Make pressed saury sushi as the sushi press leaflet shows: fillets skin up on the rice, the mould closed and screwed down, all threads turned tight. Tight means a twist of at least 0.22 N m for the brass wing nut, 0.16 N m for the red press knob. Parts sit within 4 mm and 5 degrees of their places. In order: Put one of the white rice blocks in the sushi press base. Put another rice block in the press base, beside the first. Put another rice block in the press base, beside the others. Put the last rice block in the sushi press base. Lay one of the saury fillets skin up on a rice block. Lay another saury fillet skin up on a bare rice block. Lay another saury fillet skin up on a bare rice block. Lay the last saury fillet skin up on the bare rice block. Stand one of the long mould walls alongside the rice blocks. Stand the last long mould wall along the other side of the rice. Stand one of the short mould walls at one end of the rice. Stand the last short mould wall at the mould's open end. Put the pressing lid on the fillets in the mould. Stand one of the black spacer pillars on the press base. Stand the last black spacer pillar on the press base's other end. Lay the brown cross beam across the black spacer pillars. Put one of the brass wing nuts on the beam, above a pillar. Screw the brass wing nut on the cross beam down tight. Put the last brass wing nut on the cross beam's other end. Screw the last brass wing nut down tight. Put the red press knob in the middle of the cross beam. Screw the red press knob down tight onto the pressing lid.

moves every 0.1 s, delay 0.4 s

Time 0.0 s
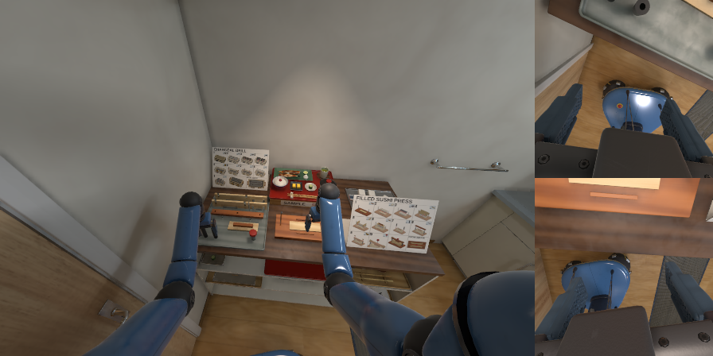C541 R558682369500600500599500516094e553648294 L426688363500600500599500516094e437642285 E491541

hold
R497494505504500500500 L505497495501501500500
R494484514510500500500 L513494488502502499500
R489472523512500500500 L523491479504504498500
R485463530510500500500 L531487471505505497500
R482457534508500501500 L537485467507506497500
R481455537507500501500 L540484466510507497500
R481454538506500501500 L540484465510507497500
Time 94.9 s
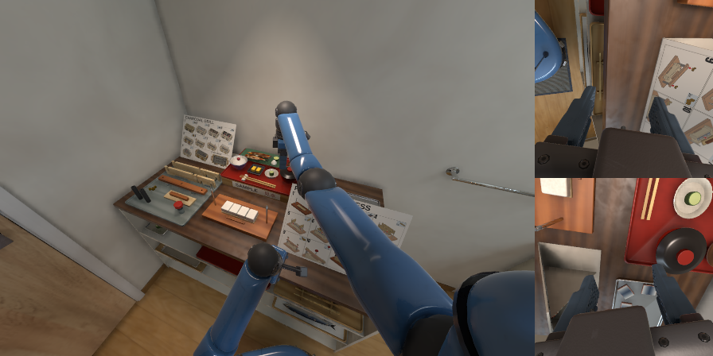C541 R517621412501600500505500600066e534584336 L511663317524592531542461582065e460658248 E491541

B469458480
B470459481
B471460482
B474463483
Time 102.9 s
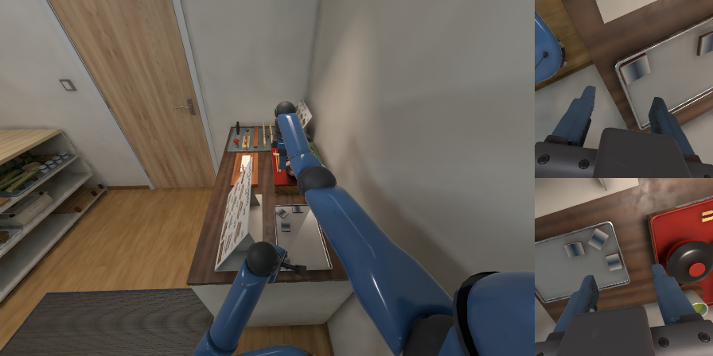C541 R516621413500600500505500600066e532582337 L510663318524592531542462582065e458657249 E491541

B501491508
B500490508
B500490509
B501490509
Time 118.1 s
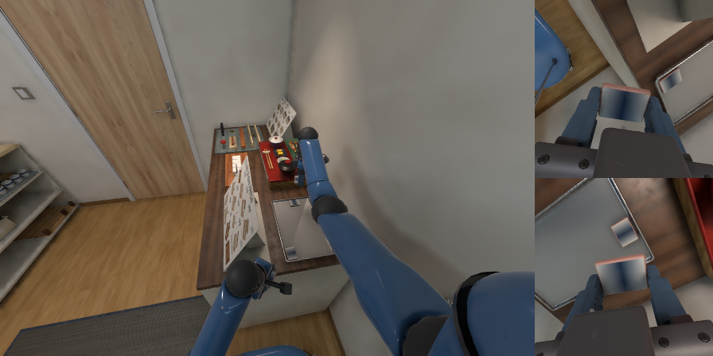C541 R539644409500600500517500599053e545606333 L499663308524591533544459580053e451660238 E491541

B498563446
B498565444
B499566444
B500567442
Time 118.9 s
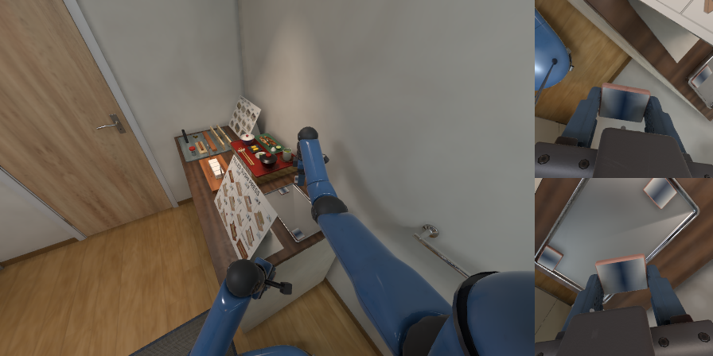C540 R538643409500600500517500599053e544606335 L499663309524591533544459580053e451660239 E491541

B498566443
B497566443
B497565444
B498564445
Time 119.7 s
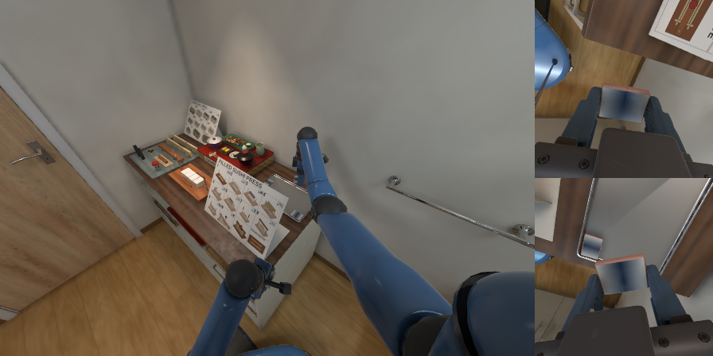C541 R538643409500600500517500599053e543606335 L498663309523591534544459580053e450660239 E491541

B498555452
B498553454
B498551456
B498549459
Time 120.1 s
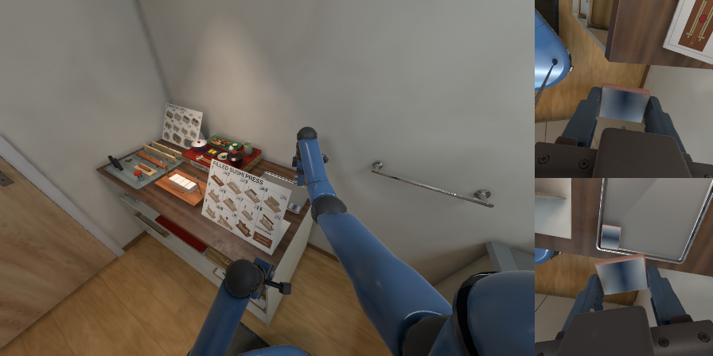C541 R538643409500600500517500599053e544606334 L499663309524591533544459580053e451660239 E491541

B498546461
B499544464
B500542467
B499538469
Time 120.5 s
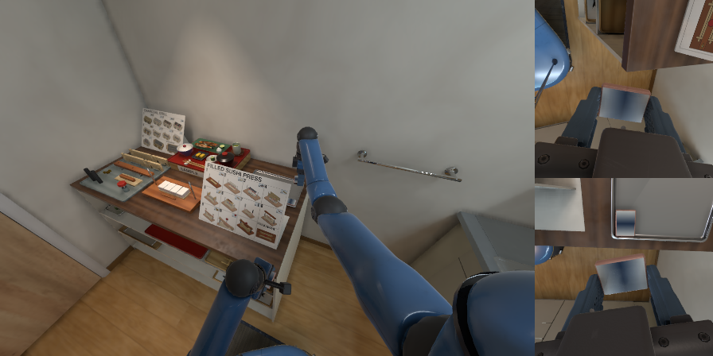C541 R538644409500600500517500599053e543606334 L499663309524591533544459580053e450660239 E491541

B498533471
B497528474
B497523478
B498520481
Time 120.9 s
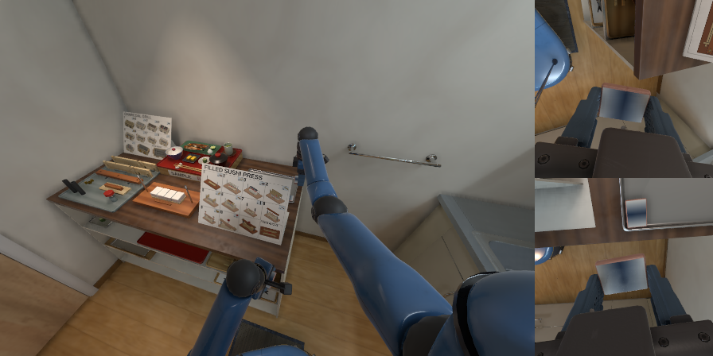C541 R539644408500600500517500599053e546606332 L500663308524591533544459580053e452660237 E491541

B499517485
B499514488
B500510491
B500507495
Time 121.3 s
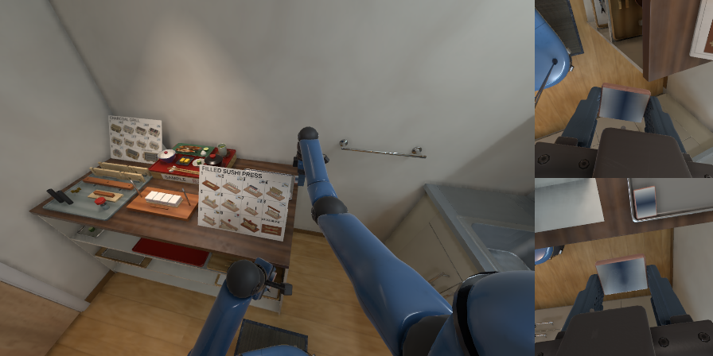C541 R539643409500600500517500599053e545606332 L500663308524591533544459580053e451660238 E491541

hold
hold
hold
hold
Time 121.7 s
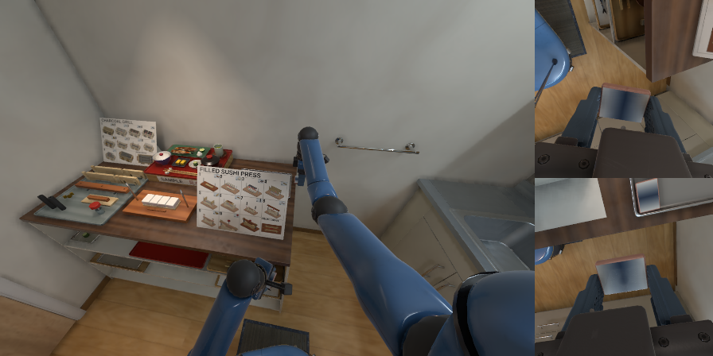C541 R539644408500600500517500599053e545606331 L500663308524591533544459580053e450660237 E491541

hold
hold
hold
hold
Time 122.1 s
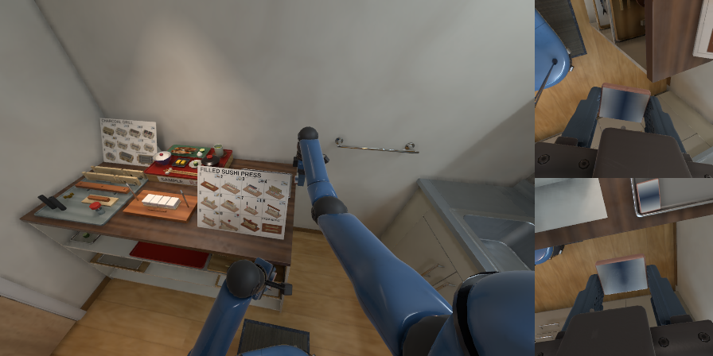C541 R539644408500600500517500599053e544606331 L500663308524591533544459580053e449660238 E491541

hold
hold
B500500499
B501502492
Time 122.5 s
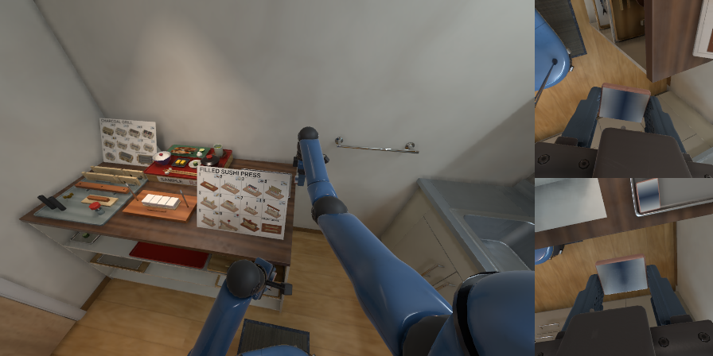C541 R539644408500600500517500599053e545606331 L500663308524591533544459580053e449660237 E491541

B502504478
B504508462
B505510450
B506512441
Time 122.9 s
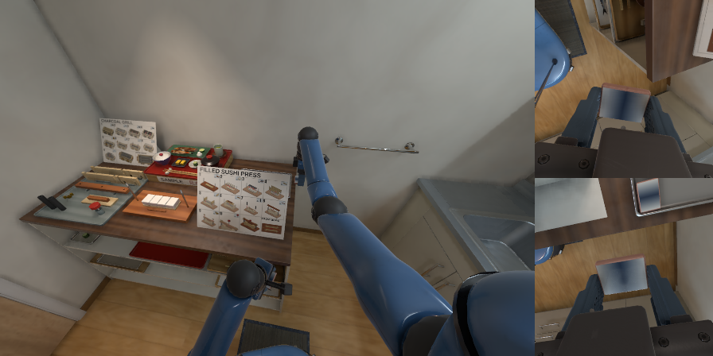C541 R539644408500600500517500599053e544606331 L500663308524591533544459580053e449660237 E491541

B507513434
B507514431
B507514433
B506513438
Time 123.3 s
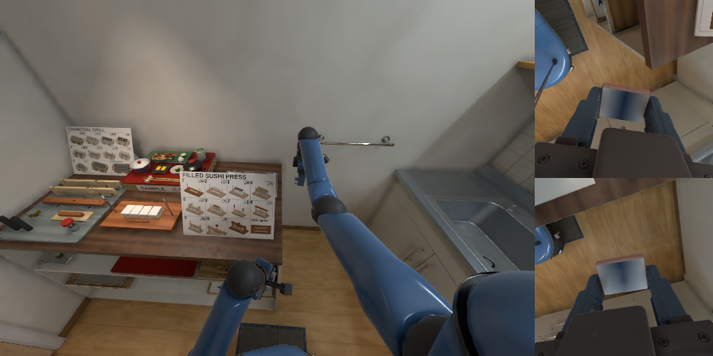C541 R539644408500600500517500599053e543606332 L500663308524591533544459580053e449660236 E491541

B505511447
B504508459
B503505474
B501502489
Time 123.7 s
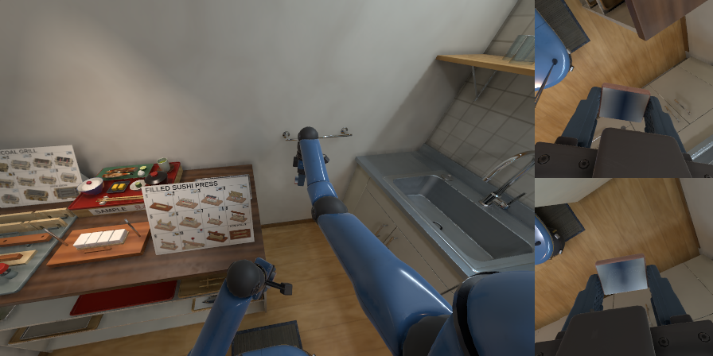C541 R539644408500600500517500599053e543606332 L500663308524591533544459580053e449660236 E491541

hold
hold
hold
hold
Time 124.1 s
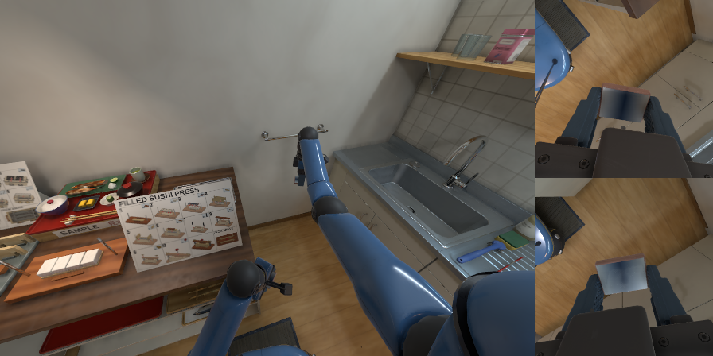C541 R539644408500600500517500599053e544606331 L500663308524591533544459580053e449660237 E491541

hold
hold
B502504505
B504510515
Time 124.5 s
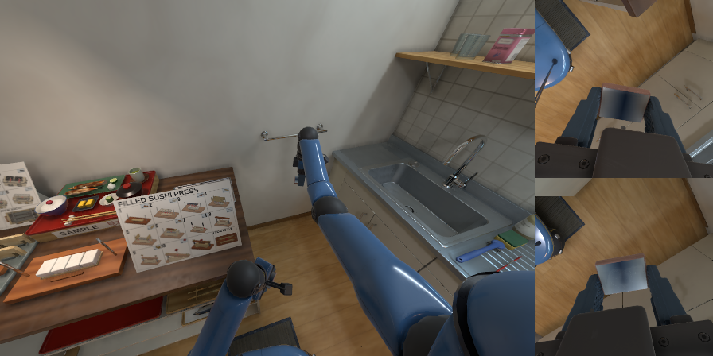C541 R539644408500600500517500599053e544606331 L500663308524591533544459580053e449660238 E491541

B507519527
B511526538
B514534548
B515540558
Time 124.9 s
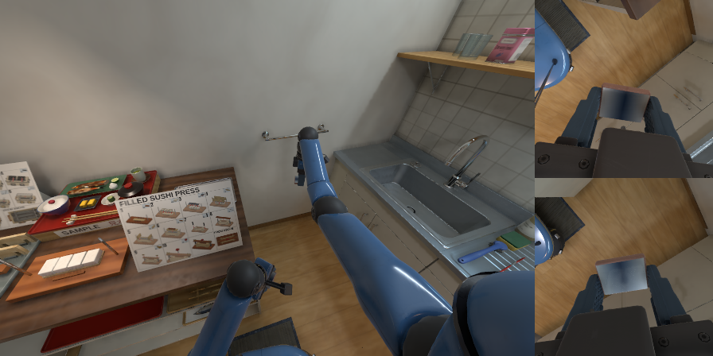C541 R538644409500600500517500599053e544606331 L499663308523591533544460580053e448660238 E491541

B516545564
B517548570
B517551573
B518552575
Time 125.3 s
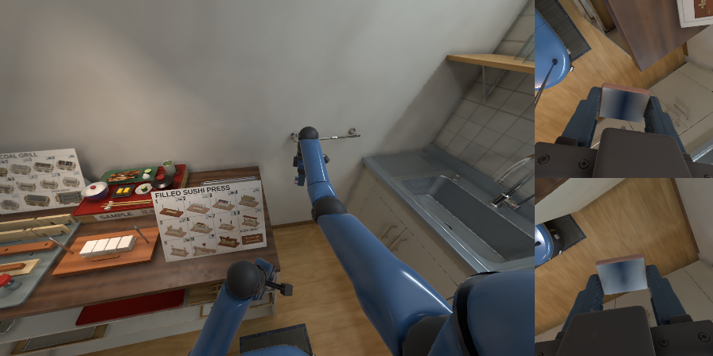C541 R539644407500600500517500599053e551606328 L500663307524591533544460580053e453660236 E491541

B518553576
B518552575
B517549570
B516544564
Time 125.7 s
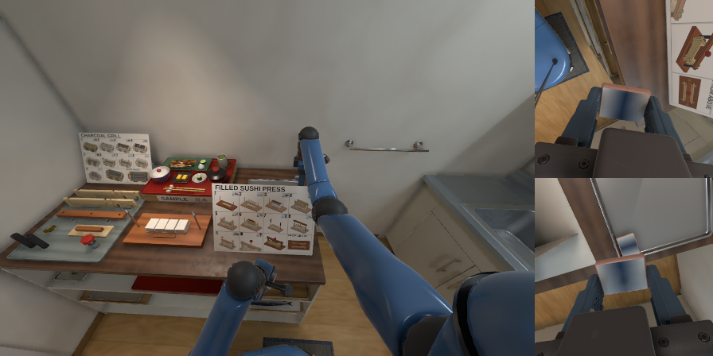C541 R539644408500600500517500599053e551607328 L500663307524591533544459580053e453660237 E491541

B514539558
B512534550
B510527540
B508519529
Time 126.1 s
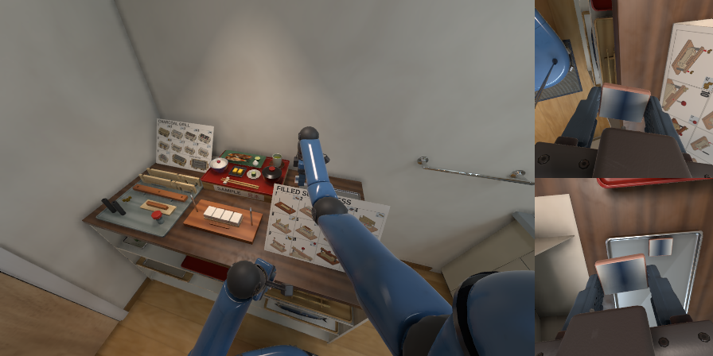C541 R540644407501600500517500599053e552607327 L501663307524591533544459580053e454660236 E491541

B505510517
hold
hold
hold
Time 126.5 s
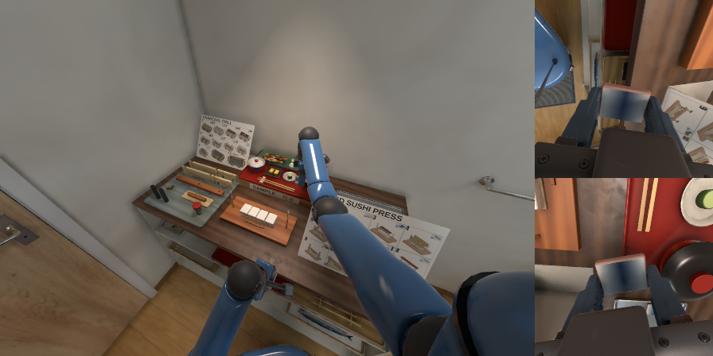C541 R540644408501600500517500599053e549606329 L501663307524591533544459580053e452660237 E491541

hold
hold
hold
hold
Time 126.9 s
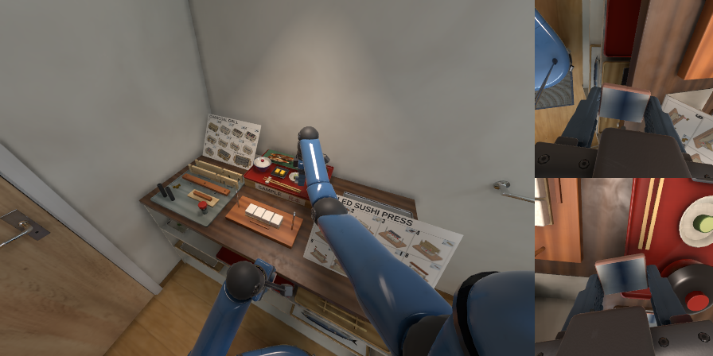C541 R539644407500600500517500599053e545607329 L500663306524591533544459580053e449660236 E491541

hold
hold
hold
L500500511499500501500
